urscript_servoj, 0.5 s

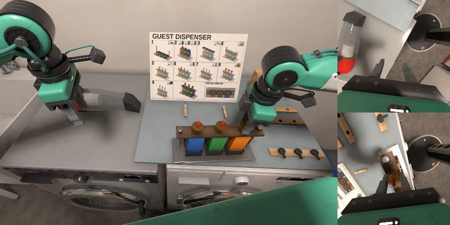R joints 116 75 -111 140 98 -87 -5, 368 -307 167, 0 1 -100, -93 37 0, 33. L joints 103 45 -84 124 -74 97 -8, 443 158 251, 0 0 -100, -100 -3 0, 54. Torso joints 631. Base. Camera 130 -16 569, 64 -13 -76, -20 -98 0
servoj([2.0231, 1.3079, -1.9361, 2.4427, 1.7025, -1.5223, -0.0851]) # right
rq_move(179) # right
servoj([1.7955, 0.7787, -1.4700, 2.1615, -1.2950, 1.6964, -0.1375]) # left
rq_move(130) # left
set_torso([0.631])
set_base([0.000, 0.000, 0.0000])

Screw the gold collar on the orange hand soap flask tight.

servoj([2.0439, 1.2977, -1.9718, 2.4405, 1.7009, -1.5156, 1.0711]) # right
rq_move(202) # right
set_base([0.000, 0.000, -0.0002])
